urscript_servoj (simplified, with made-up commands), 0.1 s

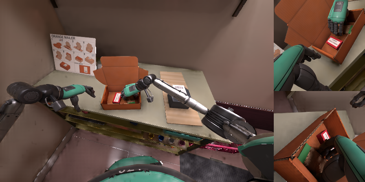R joints 45 29 -54 90 70 -59 -61, 504 -12 19, 30 5 -95, -9 100 2, 50, tips 13 11 124, 21 76 125, 4 77 125, -12 74 122, -27 73 110. L joints 4 46 0 131 55 -75 -3, 419 212 129, 7 -4 -100, -82 57 -8, 86, tips 15 5 125, 21 -93 128, 4 -99 125, -12 -100 121, -27 -98 106. Torso joints 287. Base. Head -7 44. Camera 115 -10 521, 66 -9 -74, -12 -99 1
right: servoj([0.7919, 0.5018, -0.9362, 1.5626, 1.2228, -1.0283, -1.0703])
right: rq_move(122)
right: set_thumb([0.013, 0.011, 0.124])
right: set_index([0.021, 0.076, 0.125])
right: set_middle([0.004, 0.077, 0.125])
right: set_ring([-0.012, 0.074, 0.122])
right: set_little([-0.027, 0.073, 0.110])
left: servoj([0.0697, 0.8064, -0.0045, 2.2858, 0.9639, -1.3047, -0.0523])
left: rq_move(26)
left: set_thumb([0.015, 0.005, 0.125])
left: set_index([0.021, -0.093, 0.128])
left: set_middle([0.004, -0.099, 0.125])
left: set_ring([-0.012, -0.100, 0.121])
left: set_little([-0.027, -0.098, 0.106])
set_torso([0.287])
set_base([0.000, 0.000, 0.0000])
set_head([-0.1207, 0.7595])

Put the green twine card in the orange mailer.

right: servoj([0.7905, 0.4993, -0.9422, 1.5556, 1.2119, -1.0265, -1.0660])
right: rq_move(160)
right: set_thumb([0.013, 0.014, 0.124])
right: set_middle([0.004, 0.076, 0.125])
right: set_ring([-0.012, 0.074, 0.121])
right: set_little([-0.027, 0.073, 0.109])
left: servoj([0.0744, 0.8062, -0.0068, 2.2824, 0.9650, -1.3059, -0.0528])
left: set_index([0.021, -0.097, 0.126])
left: set_little([-0.028, -0.099, 0.105])
set_base([0.000, 0.000, -0.0001])
